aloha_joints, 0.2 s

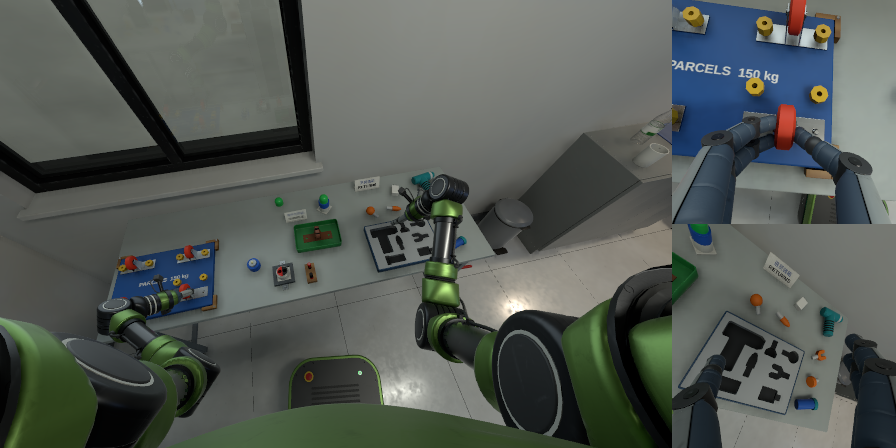R joints 14 13 100 26 -108 33, 620 -295 270, 62 -7 -78, 53 -70 48, 126, tips 0 -75 146, 12 74 147, -12 74 147. L joints 59 9 70 46 -96 28, 425 539 81, 49 9 -87, 18 -98 1, 14, tips 0 17 144, 12 -15 146, -12 -15 146. Torso joints 796. Base. Camera 103 -3 988, 54 -4 -84, -6 -100 0
[1.034, 0.166, 1.224, 0.804, -1.682, 0.494, 0.11, 0.000, 0.017, 0.144, 0.012, -0.015, 0.146, -0.012, -0.015, 0.146, 0.246, 0.220, 1.752, 0.460, -1.893, 0.570, 1.00, 0.000, -0.075, 0.146, 0.012, 0.074, 0.147, -0.012, 0.074, 0.147, 0.796, 0.000, 0.000, 0.000]

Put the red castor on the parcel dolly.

[1.034, 0.166, 1.221, 0.805, -1.680, 0.492, 0.00, 0.000, 0.018, 0.144, 0.012, -0.014, 0.146, -0.012, -0.014, 0.146, 0.246, 0.220, 1.752, 0.460, -1.893, 0.570, 1.00, 0.000, -0.075, 0.146, 0.012, 0.074, 0.147, -0.012, 0.074, 0.147, 0.796, 0.000, 0.000, 0.000]
